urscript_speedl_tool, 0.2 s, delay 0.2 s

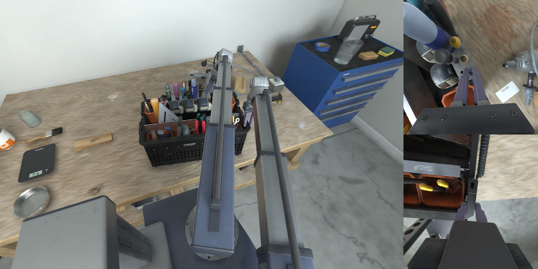R 236 695 626, 0 100 0, 99 0 16, 21. L 31 679 868, -35 93 7, 20 0 98, 9. Camera 934, 0 78 62, 100 0 0

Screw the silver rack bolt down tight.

speedl(in_tool([0.000, 0.000, 0.000, 0.00, 0.00, 0.00]), a=5) # right
rq_move(198) # right
speedl(in_tool([0.003, 0.001, -0.002, 0.00, 0.00, -0.01]), a=5) # left
rq_move(255) # left
